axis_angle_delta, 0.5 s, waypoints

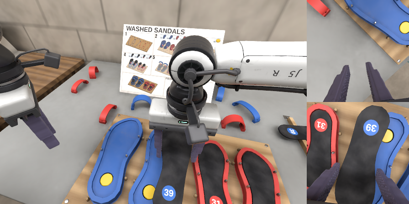R 360 18 77, -1 -1 -100, -12 99 -1, 78. L 299 340 114, 0 0 -100, -60 -80 1, 35. Base. Camera 151 23 435, 72 20 -66, 26 -96 0

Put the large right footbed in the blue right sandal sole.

right position: 0.0 3.6 -0.2; rotation: 0.16 0.00 -0.99 6.6; gripper: 6.8
left position: 0.0 0.0 0.0; rotation: -0.99 -0.13 0.02 0.1
base: 0.0 0.0 0.0
